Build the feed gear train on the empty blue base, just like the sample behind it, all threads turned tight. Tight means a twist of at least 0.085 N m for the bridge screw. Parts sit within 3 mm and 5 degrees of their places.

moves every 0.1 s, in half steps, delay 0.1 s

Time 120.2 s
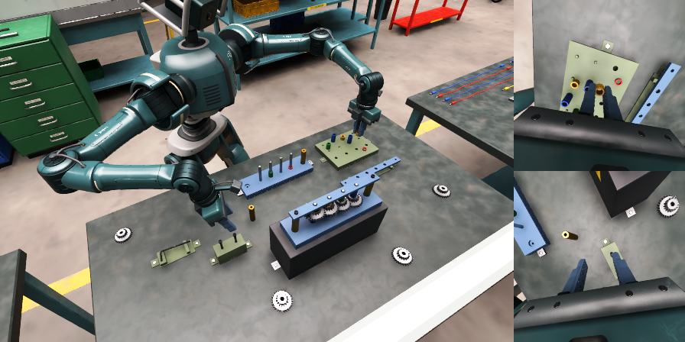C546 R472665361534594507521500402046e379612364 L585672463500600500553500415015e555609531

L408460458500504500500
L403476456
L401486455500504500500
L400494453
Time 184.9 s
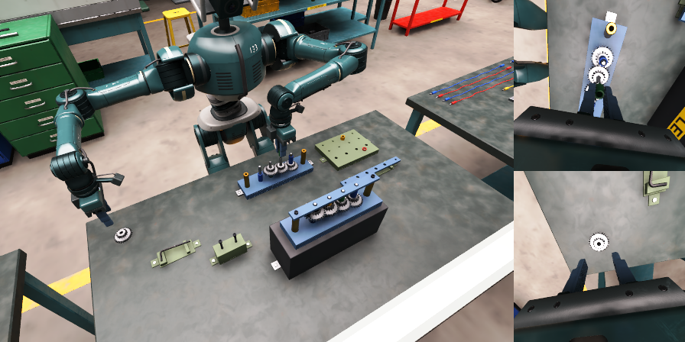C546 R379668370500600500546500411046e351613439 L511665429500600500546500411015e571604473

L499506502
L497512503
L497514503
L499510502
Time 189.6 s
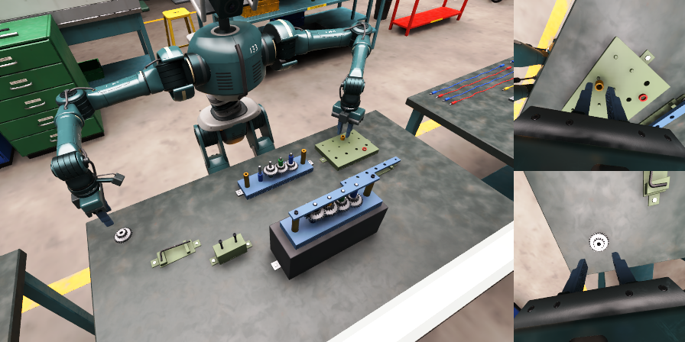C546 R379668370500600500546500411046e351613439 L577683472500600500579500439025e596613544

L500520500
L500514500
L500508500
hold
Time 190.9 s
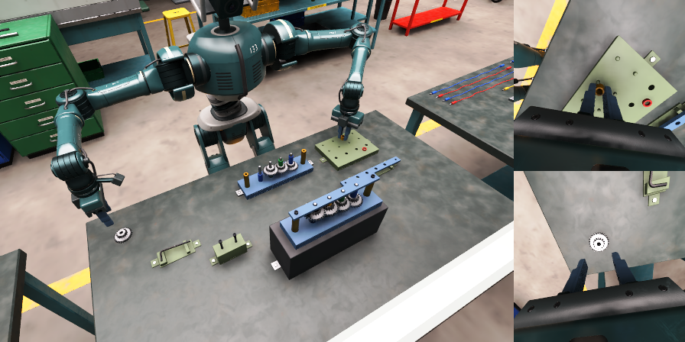C546 R379669370500600499546499411046e351614439 L577686472500600500579500439015e596614543

R499572502e499502497 L462438475498506499500e505478472
R499576502 L436444458500512500500
R500560500 L420450449500514500500
R500538500 L413458445500514500500
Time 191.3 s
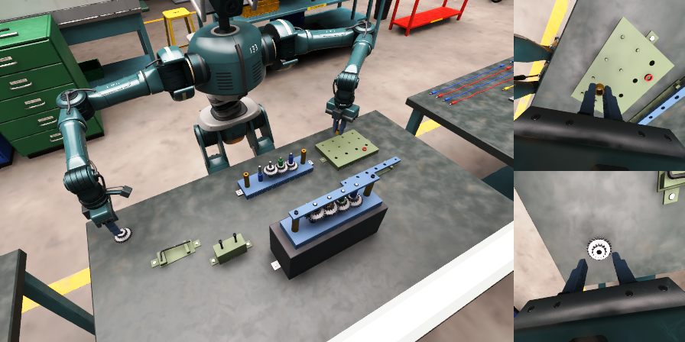C546 R379682370500600500546500411046e351614438 L568675466500600500576500434015e597611537

R500520500500500500500 L413466443500514500500
R500512500 L411470442500516500500e484478392
L410474441500516500500e477474394
L410474441500514500500
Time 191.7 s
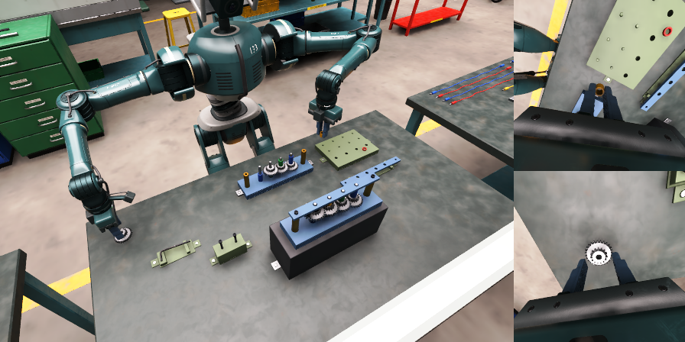C546 R379687370500600500546500411046e352614437 L546667453501600500567500426015e594605509

L411474442499514502500
L410474441499516502500
L410476441498516499500
L409476443498516499500
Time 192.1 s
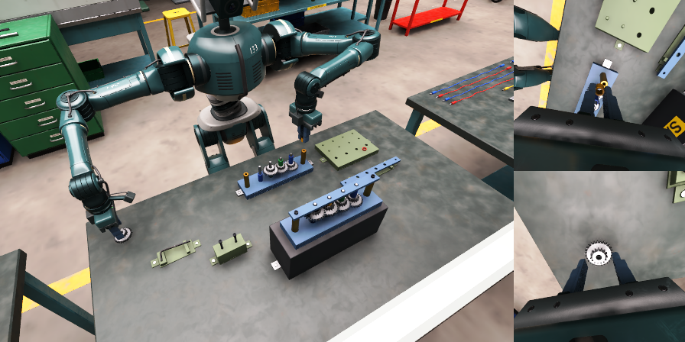C546 R379686370500600500546500411046e352614437 L527661440500600500558500419015e584602488

L408482441497514501500e432484417
L410492441499514502500
L415506445500514500500
L425516453500514500500
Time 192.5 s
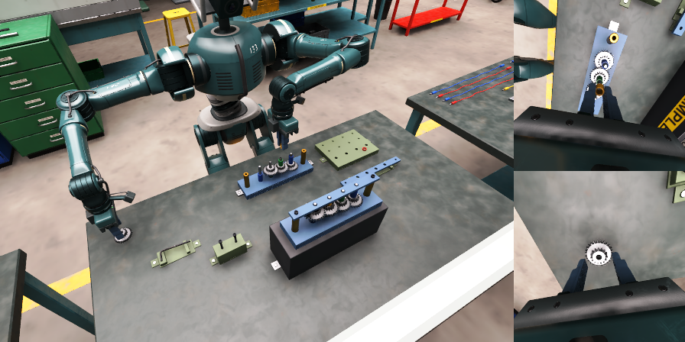C546 R379686370500600500546500411046e352614437 L508659428500600501549500413015e569600471

L453526470
L479530487
L495522496
L501512498
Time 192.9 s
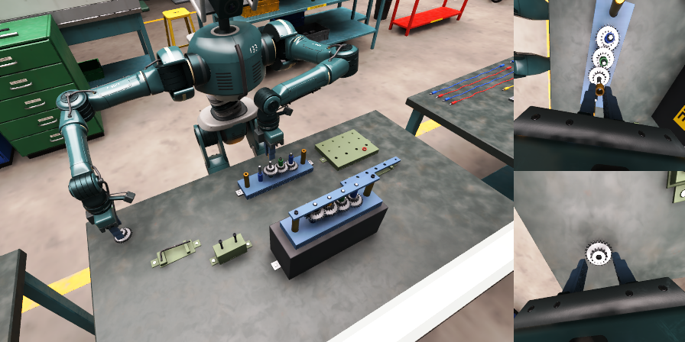C546 R379686370500600500546500411046e352614437 L501664424500600500546500411015e563603466

L501506498
hold
hold
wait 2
R499508502 L501506503
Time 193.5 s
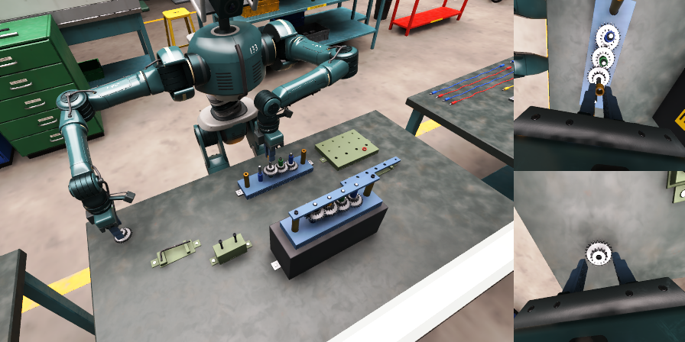C546 R379686370500600500546500411046e352614437 L501665424500600500546500411015e563604466

R499516502 L499512502
R499522502 L499514502
R499524502 L500512500
R500518500 L500512500
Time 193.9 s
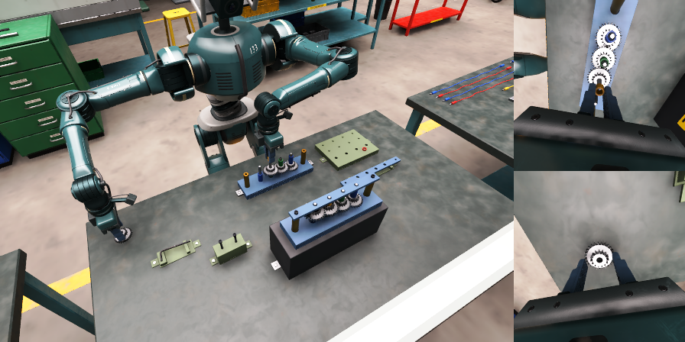C546 R379690370500600500546500411046e352614436 L501667424500600500546500411015e563605466

R500510500500500500460 L500514500
R500504500500500500460 L500518500
R500502500500500500460 L499522502
L499524502
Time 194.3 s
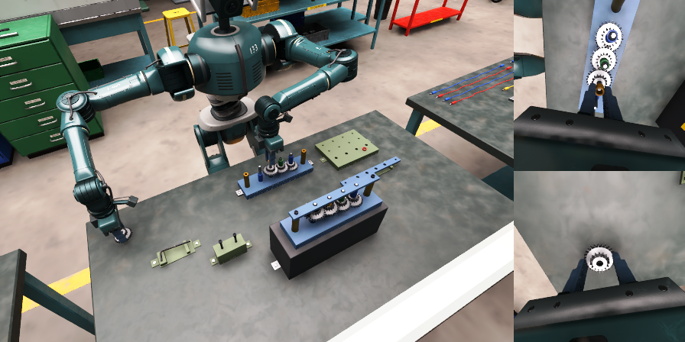C546 R379692370500600500546500411046e352614436 L501671424500600500546500411015e563607466

L500522500
R500498500500500500460 L500518500
R500498500500500500465 L500512500
L500506500
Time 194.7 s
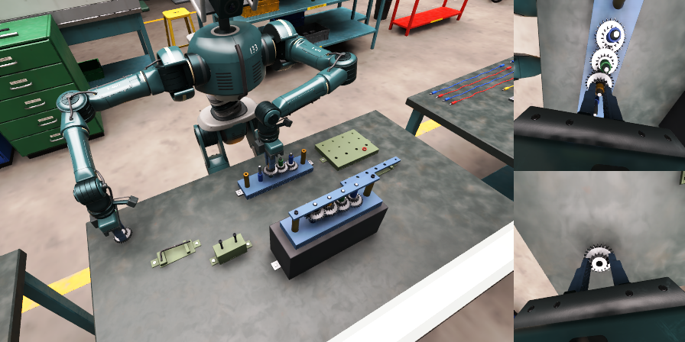C546 R379692370500600500546500411033e352614436 L501675424500600500546500411015e563609465

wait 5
R498498499
hold
hold
hold
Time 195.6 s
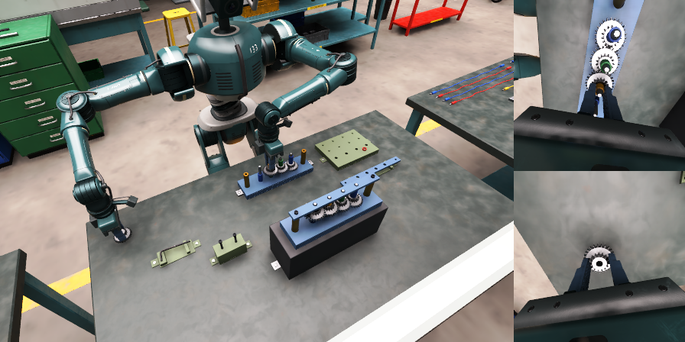C546 R379692370500600500546500411033e352614436 L501675424500600500546500411015e563609465

L500502500500502500510
hold
L500502500
hold
R513494506 L502486501
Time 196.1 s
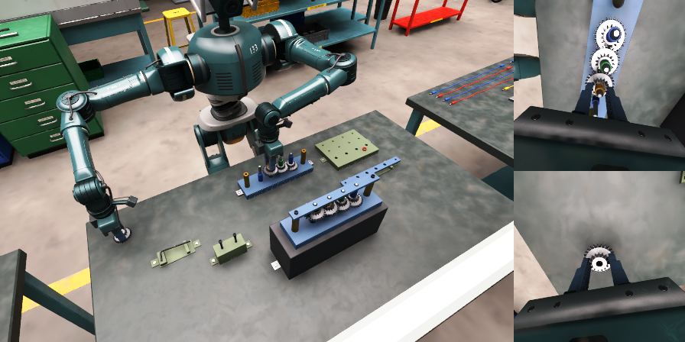C546 R379692370500600500546500411033e352614436 L501676424500600500545500411025e563609465

R537484516 L504460501
R563472527 L523446507
R583462535 L557450518
R594460541 L586466528
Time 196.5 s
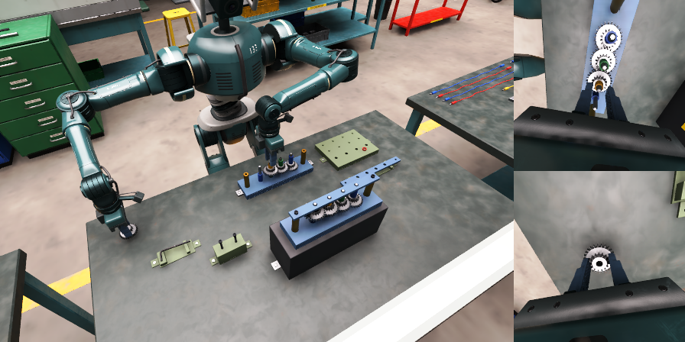C546 R388688374500600500546500411033e352614436 L504668425500600500545500411025e568604469

R599464545 L598482534
R599468545 L600496534
R599472545 L600508534e560498574
R599474545 L601516532
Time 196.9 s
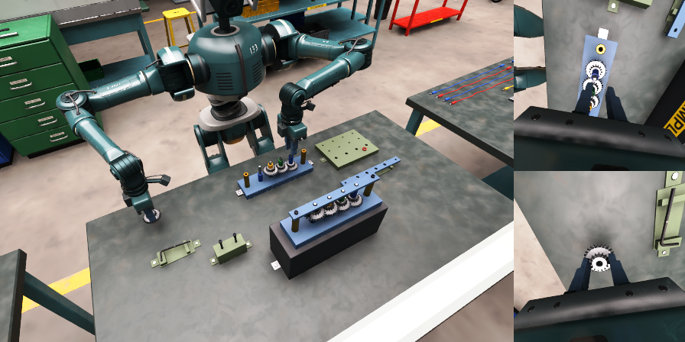C546 R408680383499600500546500411033e355612431 L525664432500600500545500411025e582604485

R599472545 L601518532
R599472545e543474453 L598518534
R601474545 L598518534
R599474545 L598520534
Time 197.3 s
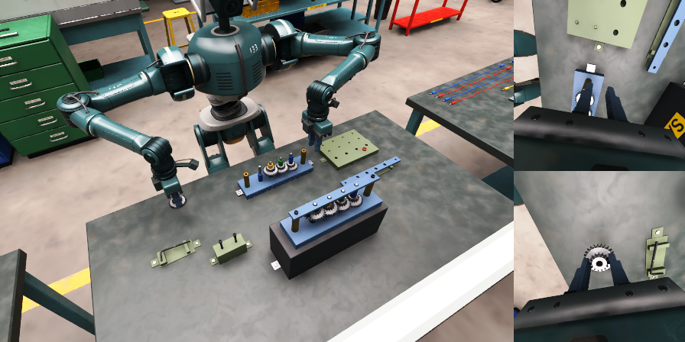C546 R430675392500600500546500411033e365607421 L546668439500600499545499411025e592606502

R599474545 L601520532502500501500
R601472545 L601520532
R600472543e583470451 L599520532
R600472543e592466456 L598524534
